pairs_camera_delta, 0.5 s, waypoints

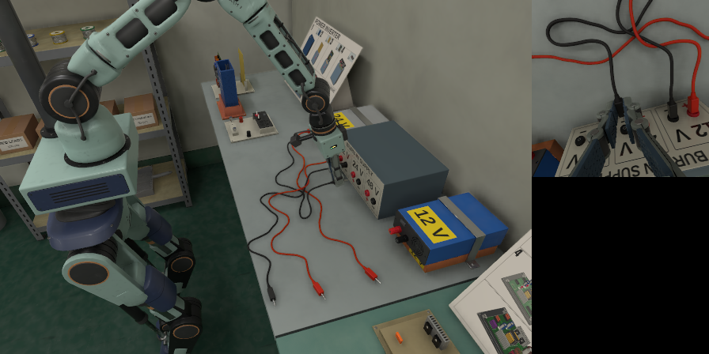R 207 2 1028, 31 70 64, -24 -60 77, 12. Base. Camera 731, -7 -78 -63

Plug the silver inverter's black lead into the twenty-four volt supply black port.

position x=+2 y=+1 z=+2 rotation rx=+0.0 ry=-0.9 rz=-0.6 grip=-12 | base forward=+0 left=+0 turn_left=+0.0
